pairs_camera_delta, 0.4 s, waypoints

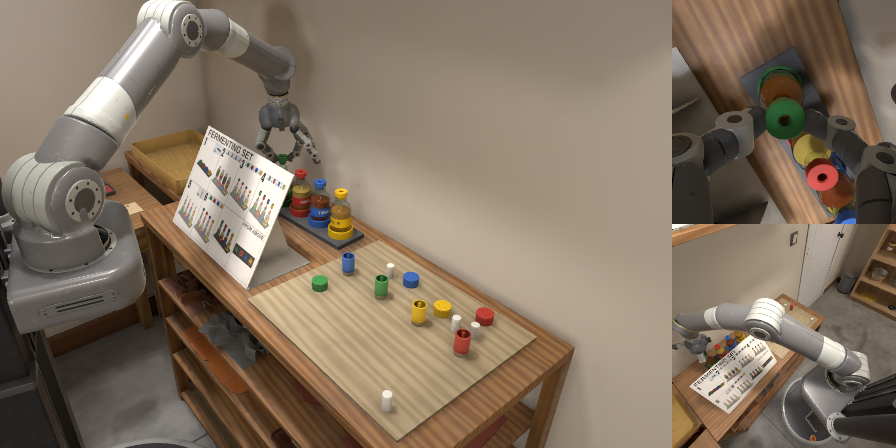R -158 -200 1574, -1 76 65, 98 -12 15, 25, tips 0 -25 175, 30 95 176, 0 23 177, -30 98 175. Base. Camera 796, 1 -86 -50

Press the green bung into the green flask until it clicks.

position x=-1 y=+9 z=+5 grip=-15 thumb thumb_x=+0 thumb_y=+27 thumb_z=-12 index index_x=+0 index_y=+0 index_z=+0 middle middle_x=+0 middle_y=-42 middle_z=-22 ring ring_x=+0 ring_y=+0 ring_z=+0 | base forward=+0 left=+0 turn_left=+0.0
